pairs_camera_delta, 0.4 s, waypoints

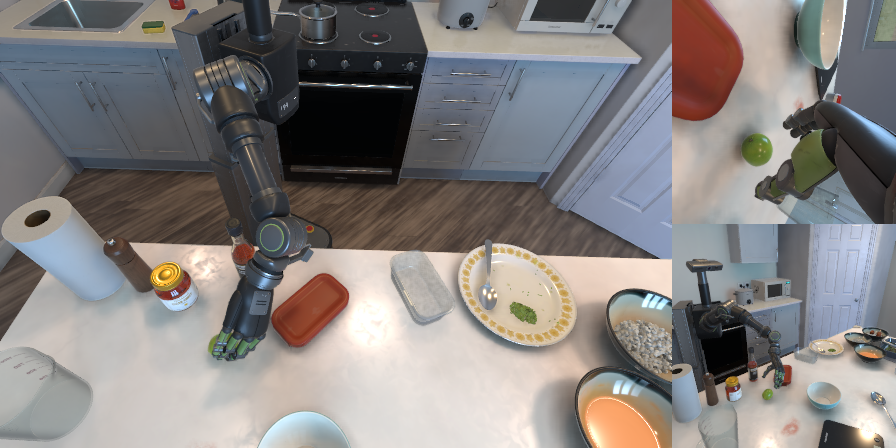R -189 195 618, -70 41 59, 15 88 -44, 75, tips 16 4 113, 25 95 111, 6 96 114, -11 96 111, -29 94 93. Camera 688, 2 -63 -78

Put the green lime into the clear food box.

position x=-27 y=+34 z=+23 rotation rx=-3.9 ry=-6.2 rz=+6.6 grip=-31 thumb thumb_x=+0 thumb_y=+17 thumb_z=+0 index index_x=+0 index_y=-12 index_z=+3 middle middle_x=+0 middle_y=-20 middle_z=+0 ring ring_x=+0 ring_y=-20 ring_z=+0 little little_x=+1 little_y=-12 little_z=+4
